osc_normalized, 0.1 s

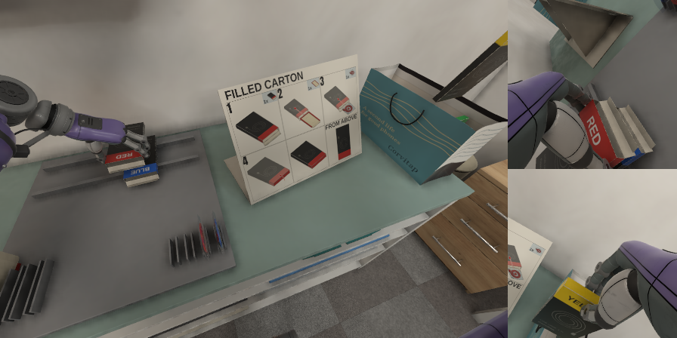R 408 -622 381, 24 0 -97, 97 1 24, 8, tips 15 35 124, 24 58 125, 6 59 125, -10 43 56. L 633 175 105, 22 1 -97, 0 100 1, 85, tips 15 3 125, 24 -97 126, 6 -97 125, -10 -42 56. Base. Head -19 49. Camera 167 -26 488, 62 -21 -76, -32 -95 0

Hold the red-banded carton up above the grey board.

[0.000, 0.000, 0.000, 0.000, 0.000, 0.000, 1.00, 0.000, 0.000, 0.000, 0.000, 0.000, 0.000, 0.000, 0.000, 0.000, 0.000, 0.000, 0.000, 0.000, 0.000, 0.000, 0.000, 0.000, 0.000, -0.46, 0.000, 0.000, 0.000, 0.000, 0.000, 0.000, 0.000, 0.000, 0.000, 0.000, 0.000, 0.000, 0.000, -0.070, 0.000, 0.000, 0.000]
